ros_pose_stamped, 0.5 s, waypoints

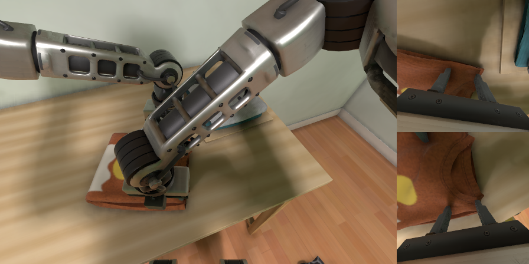R 275 72 830, 13 -1 -99, -4 -100 0, 56. L 424 69 830, -13 1 -99, -5 -100 0, 56. Base. Head 0 52. Camera 116 0 1262, 62 0 -79, 0 -100 0
right_pose: {position: {x: 0.2745, y: 0.0720, z: 0.8302}, orientation: {x: 0.998, y: -0.022, z: 0.063, w: 0.002}}
right_gripper: {position: 0.0561}
left_pose: {position: {x: 0.4242, y: 0.0685, z: 0.8296}, orientation: {x: -0.998, y: 0.023, z: 0.063, w: 0.002}}
left_gripper: {position: 0.0556}
base: {forward: 0.0000, left: 0.0000, turn_left: 0.000}
head: {pan: -0.001, tilt: 0.906}

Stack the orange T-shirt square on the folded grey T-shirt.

right_pose: {position: {x: 0.2734, y: 0.0731, z: 0.8241}, orientation: {x: 0.998, y: -0.021, z: 0.059, w: 0.002}}
left_pose: {position: {x: 0.4240, y: 0.0698, z: 0.8233}, orientation: {x: -0.998, y: 0.023, z: 0.062, w: 0.002}}
base: {forward: -0.0002, left: 0.0000, turn_left: 0.000}
head: {pan: -0.002, tilt: 0.906}
